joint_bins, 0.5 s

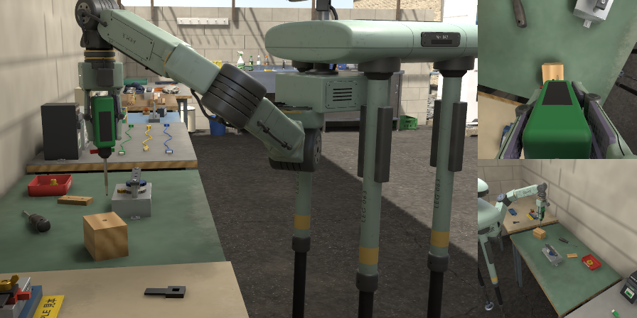R joints -42 112 63 95 63 113 28, 664 -85 260, 0 0 -100, -100 2 0, 41. Torso joints 602. Base. Camera 940 1078 444, -45 -87 -21, -89 46 0

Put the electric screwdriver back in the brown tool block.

111 126 144 137 130 110 138 68 127 128 128 128
